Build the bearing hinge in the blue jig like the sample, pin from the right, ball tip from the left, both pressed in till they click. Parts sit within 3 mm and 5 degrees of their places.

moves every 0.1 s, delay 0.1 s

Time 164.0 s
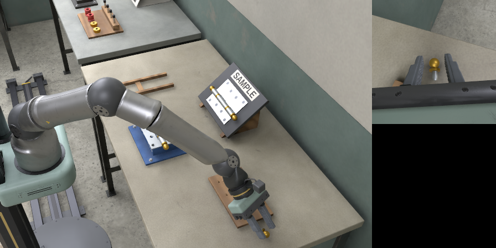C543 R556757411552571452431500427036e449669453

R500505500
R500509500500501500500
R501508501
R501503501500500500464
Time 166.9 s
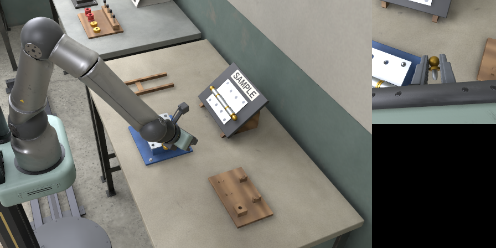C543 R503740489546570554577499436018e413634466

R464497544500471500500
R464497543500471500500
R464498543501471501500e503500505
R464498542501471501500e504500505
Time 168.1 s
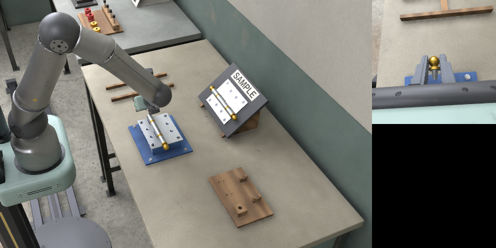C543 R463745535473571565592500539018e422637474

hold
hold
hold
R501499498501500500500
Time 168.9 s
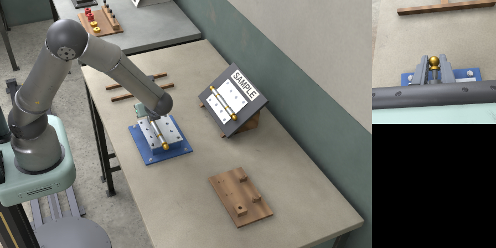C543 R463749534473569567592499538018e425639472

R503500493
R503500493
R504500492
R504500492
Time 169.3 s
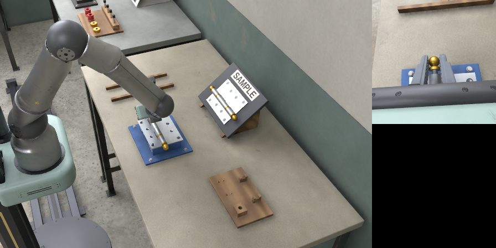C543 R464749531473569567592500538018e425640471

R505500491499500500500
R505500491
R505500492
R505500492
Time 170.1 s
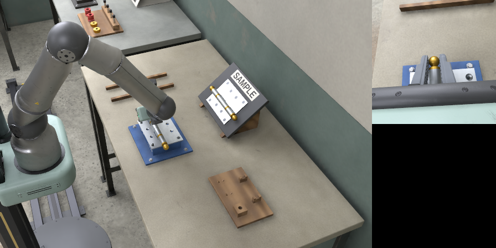C543 R465749530471568567592500539018e426640471

hold
R500500501
hold
R500500501500500500518
hold
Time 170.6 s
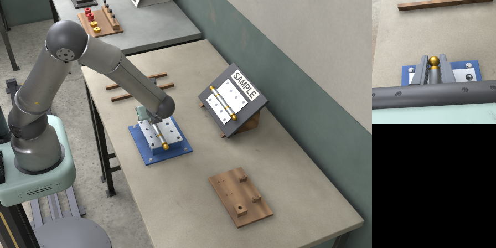C543 R465749530472569567592500538018e425640471

hold
hold
R500498500500500500524
R498489504
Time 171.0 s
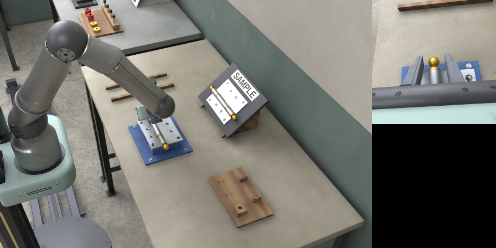C543 R465749530472569567592500538051e426640471

R496478504
R497471492
R500467477
R502466469
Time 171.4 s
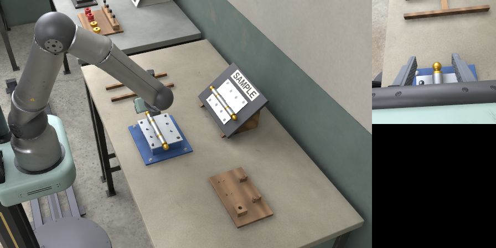C543 R464739528473569567592500538060e419635474

R502468469
R502474473
R501481480
R501489490
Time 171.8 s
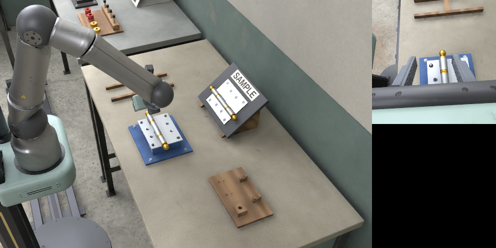C543 R465726516473569567593500538060e409631474

hold
R500500499
hold
hold
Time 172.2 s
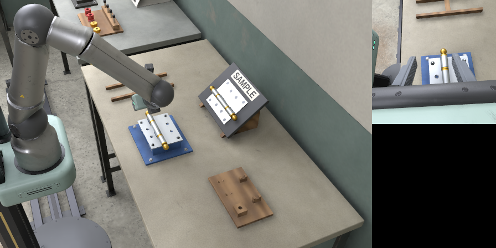C543 R465724514472569567592500538060e407631474

hold
hold
hold
hold
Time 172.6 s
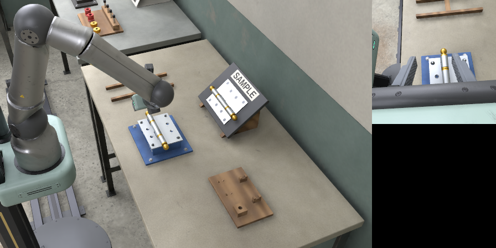C543 R465724514472569567592500538060e407631474

hold
hold
hold
hold
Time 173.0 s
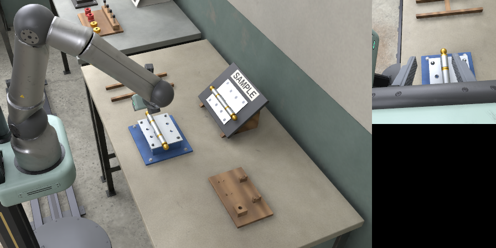C543 R465724514472569567592500538060e407631474

done
